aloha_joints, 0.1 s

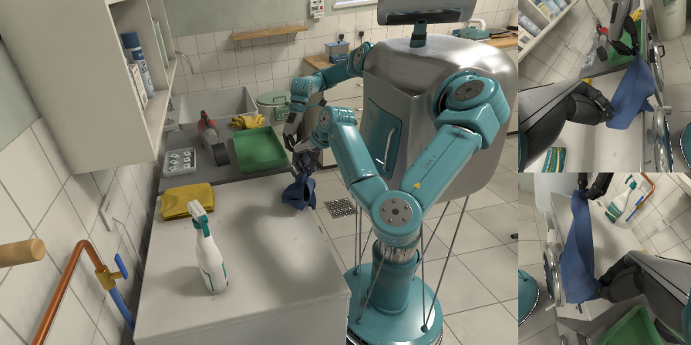R joints 25 63 -32 140 59 -75 25, 331 -210 992, -15 -1 -99, 80 59 -13, 0, tips 15 39 125, 21 51 126, 6 49 124. L joints 58 29 -62 131 50 -87 37, 351 19 1036, -6 -1 -100, -65 76 3, 0, tips 14 -47 124, 24 -57 124, 3 -56 125. Torso joints 373. Base. Camera 578 795 1555, -8 -84 -53, -98 16 -10
[1.013, 0.504, -1.074, 2.292, 0.878, -1.510, 0.645, 0.00, 0.014, -0.047, 0.124, 0.024, -0.057, 0.124, 0.003, -0.056, 0.125, 0.440, 1.108, -0.552, 2.452, 1.030, -1.303, 0.436, 0.00, 0.015, 0.039, 0.125, 0.021, 0.051, 0.126, 0.006, 0.049, 0.124, 0.373, 0.000, 0.000, 0.000]

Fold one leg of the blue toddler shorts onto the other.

[0.980, 0.508, -1.103, 2.202, 0.814, -1.430, 0.580, 0.00, 0.019, -0.077, 0.108, 0.020, -0.039, 0.116, 0.004, -0.046, 0.120, 0.404, 1.077, -0.582, 2.416, 0.916, -1.262, 0.435, 0.00, 0.019, 0.072, 0.108, 0.019, 0.027, 0.114, 0.005, 0.040, 0.119, 0.373, 0.000, 0.000, 0.000]
